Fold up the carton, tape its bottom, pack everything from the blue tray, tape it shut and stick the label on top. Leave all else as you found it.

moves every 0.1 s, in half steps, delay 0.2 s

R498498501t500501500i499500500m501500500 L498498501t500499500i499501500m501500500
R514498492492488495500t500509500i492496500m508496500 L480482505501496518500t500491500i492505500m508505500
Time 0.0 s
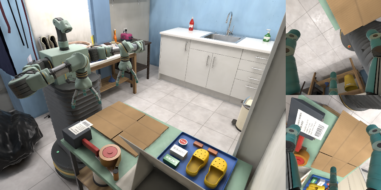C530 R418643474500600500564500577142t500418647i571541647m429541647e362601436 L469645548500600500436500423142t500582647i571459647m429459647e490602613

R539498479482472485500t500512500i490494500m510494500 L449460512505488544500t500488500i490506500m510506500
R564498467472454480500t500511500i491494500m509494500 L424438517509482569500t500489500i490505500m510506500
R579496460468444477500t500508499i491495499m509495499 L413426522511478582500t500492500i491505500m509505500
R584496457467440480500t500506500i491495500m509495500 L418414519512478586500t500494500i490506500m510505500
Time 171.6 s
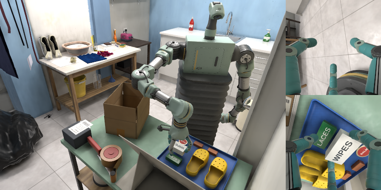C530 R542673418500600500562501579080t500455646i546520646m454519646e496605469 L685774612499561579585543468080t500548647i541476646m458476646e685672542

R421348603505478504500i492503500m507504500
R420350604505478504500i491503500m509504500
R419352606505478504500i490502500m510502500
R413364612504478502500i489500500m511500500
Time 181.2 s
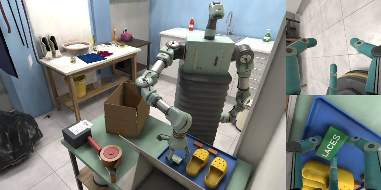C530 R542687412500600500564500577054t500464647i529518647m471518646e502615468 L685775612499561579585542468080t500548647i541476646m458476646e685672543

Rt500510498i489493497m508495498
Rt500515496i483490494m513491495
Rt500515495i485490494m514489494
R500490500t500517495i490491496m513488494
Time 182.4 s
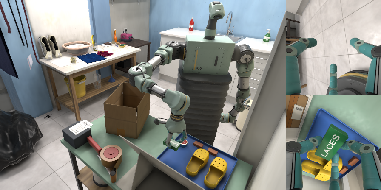C530 R537663419499600500560500580036t500465647i516515643m484515643e493601471 L685775612499561579585542468080t500548647i541476646m458476646e685672543

R421352617507480500500
R419358618508478502500
R414368626508478502500i498488497m501489497
R407394637508480502500
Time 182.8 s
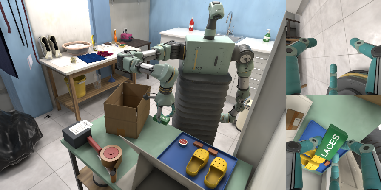C530 R523638438499600503550498587036t500465647i516515644m483515644e477585484 L685774612499561579585542468080t500548647i541476646m458476646e685672543

R398428649507482500500
R391460660507482500500
R386484665505484501500m500489498
R385496666505484501500
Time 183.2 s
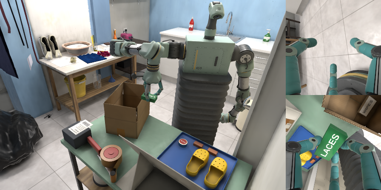C530 R507622460497600505540496592036t500464647i516514643m483514643e465574505 L685775612499561579585542468080t500548647i541476646m458476646e685672543

R386502665505484501500
R410504637505488501500i500488498
R445502588
hold
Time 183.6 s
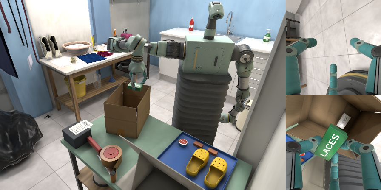C530 R488621487496600507531494595036t500464647i516514643m483514643e456579536 L685774612499561579585542468080t500548647i541476646m458476646e685672543

R496498509503498501500m499490499
hold
hold
hold
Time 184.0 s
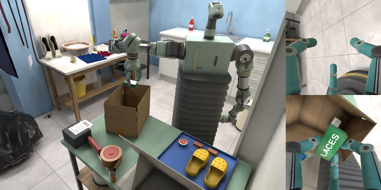C530 R483621494496600508529493595036t500464647i516514644m483514644e455584548 L685774612499561579585542468080t500548647i541476646m458476646e685672543

R498544497497500499500
R496592489495500499500
R494634482493500497500i501488498m498489499
R495644480491500496500
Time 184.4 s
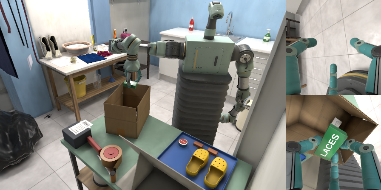C530 R483625494496600508529493596036t500464647i516514644m483514644e455584549 L685774612499561579585542468080t500548647i541476646m458476646e685672543

R495646480490500494500
R495644480490500494500
R497644483491500496500
R497644488492500498500
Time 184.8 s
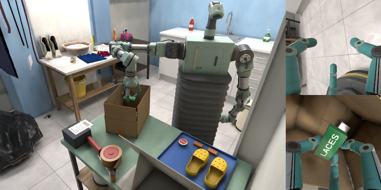C530 R481649490498600504529496596037t500464647i516514644m483513644e455588552 L685774612499561579585542468080t500548647i541476646m458476646e685672543

R499636494
R499622498
R503596501
R505570504
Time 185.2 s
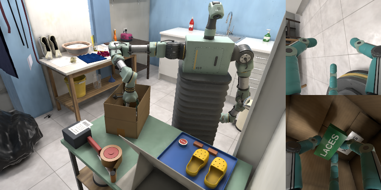C530 R481673488500600501528499596037t500464647i516514644m483513644e455590549 L685774612499561579585542468080t500548647i541476646m458476646e685672543

R506538515
R510516529
R514502538
R515494540
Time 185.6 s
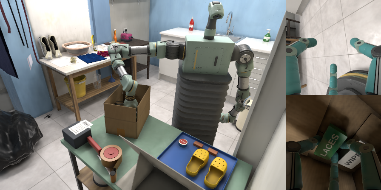C530 R481685489500600501528500596037t500464647i516514644m483513644e455592544 L685774612499561579585542468080t500548647i541476646m458476646e685672543

R509468527
R505442516
R504434523503500501500
R509444543508500505500
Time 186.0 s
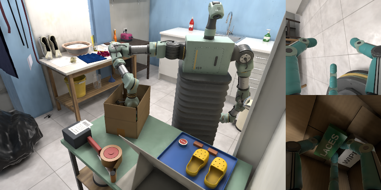C530 R483683494500600500528500596037t500464647i516513644m483513644e455592549 L685774612499561579585542468080t500548647i541476646m458476646e685672543

R515466565513500506500e508502544
R516482574514500508500e508504544
R515506561
R510522541507500503500t500514496i499495499m501496499
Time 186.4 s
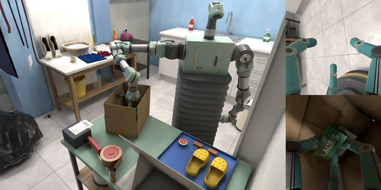C530 R484675502497600504529497596037t500464647i516513644m483513644e456591557 L685774612499561579585542468080t500548647i541476646m458476646e685672543

R507522519t500505499i500497500m499497500
R502512508503500501500t500499500i501500500m499500500
R501502502t500497500i502500500m498500500
Rt500497500i504501500m496501500
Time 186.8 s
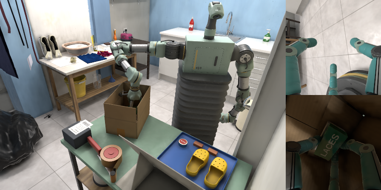C530 R485677508496600508529494596038t500463647i516515644m483514644e457591560 L685775612499561579585542468080t500548647i541476646m458476646e685672543

Rt500497499i505502500m495502500
Rt500491500i517507502m484507502
Rt500493500i516506502m484507502
Rt500497500i514505502
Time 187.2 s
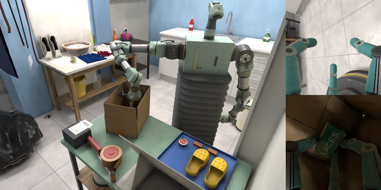C530 R485678508496600509529493596046t500459647i520516644m479516644e456591560 L685774612499561579585542468080t500548647i541476646m458476646e685672542

Rt500503500m493502501
R502486499i504501501
R501434495
R500372488
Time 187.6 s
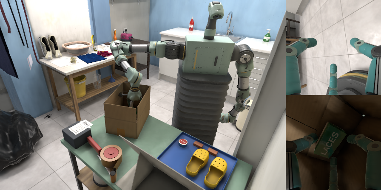C530 R485678508496600509529493596069t500455647i535522646m464522647e456591560 L685774612499561579585542468080t500548647i541476646m458476646e685672542

R497324472
R497308455
R500310437500496500500
R514320422502488499500t500501500i500499500m501500500
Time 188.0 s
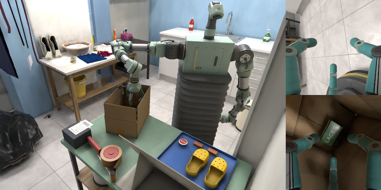C530 R484658506495600508529494596070t500456647i537522647m463521647e457590563 L685775612499561579585542468080t500548647i541476646m458476646e685672542

R552358404501466497500t500505499i495496499m506497499
R597402389500440496500t500503500i498499500m501499500e500450323
R634448381499420494500t500506499i493496499m506496499
R653478379497410495500t500499500i501501500m498501500
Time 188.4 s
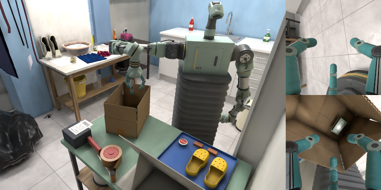C530 R488631492495600507519494598064t500459647i535520646m466520646e455586550 L685774612499561579585542468080t500548647i541476646m458476646e685672542

R660508382496412493500t500499500
R659534384496420493500
R653562390498432492500
R648584396498442492500
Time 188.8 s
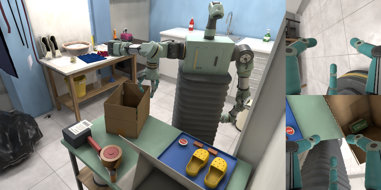C530 R512628472495600504470495595064t500460646i534520646m465520646e459579517 L685774612499561579585542468080t500548647i541476646m458476646e685672543

R644598398496450493500
R641604397496452493500
R640604398497454495500
R632600405497456495500
